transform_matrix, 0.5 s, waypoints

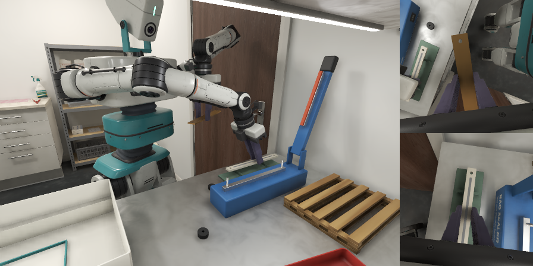R 500 188 54, 17 37 -91, 91 -40 0, 21. L 289 121 207, 0 0 -100, -99 -17 0, 31. Base. Camera 759 -511 398, -58 75 -31, 79 61 -1
right matrix: 0.369 0.915 0.165 0.500 0.835 -0.404 0.374 0.188 0.409 0.000 -0.913 0.054; gripper: 0.021
left matrix: 0.168 -0.986 -0.002 0.289 -0.986 -0.168 -0.002 0.121 0.002 0.003 -1.000 0.207; gripper: 0.031
base: 0.000 0.000 0.000

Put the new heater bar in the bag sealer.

right matrix: 0.360 0.919 0.159 0.509 0.840 -0.393 0.373 0.124 0.406 -0.001 -0.914 0.136; gripper: 0.012
left matrix: 0.168 -0.986 -0.002 0.289 -0.986 -0.168 -0.001 0.121 0.001 0.002 -1.000 0.207; gripper: 0.022
